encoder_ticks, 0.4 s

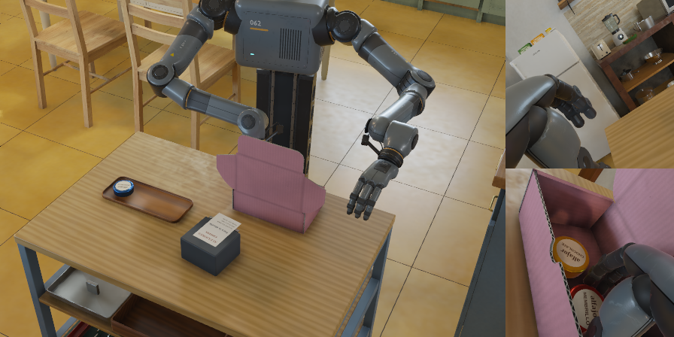R joints 54 33 -74 104 30 -62 57, 539 74 25, -1 0 -100, 85 53 -1, 62, tips 16 7 124, 27 86 125, 6 86 125, -16 81 121. L joints 34 62 -24 88 69 -34 4, 740 352 194, 43 -21 -88, -85 22 -47, 58, tips 17 -10 124, 27 -84 125, 6 -84 125, -16 -84 121. Torso joints 684. Base. Camera 2045 381 1278, -78 -18 -60, -24 97 2
2661,2422,1206,3228,2389,1348,2694,62,16,7,124,27,86,125,6,86,125,-16,81,121,2431,2752,1777,3045,2834,1664,2096,58,17,-10,124,27,-84,125,6,-84,125,-16,-84,121,684,0,0,2048

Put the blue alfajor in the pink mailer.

2670,2428,1217,3244,2404,1332,2691,70,17,3,124,28,89,125,6,89,125,-16,90,121,2431,2752,1777,3045,2835,1664,2096,58,17,-10,124,27,-84,125,6,-84,125,-16,-85,121,684,0,0,2048
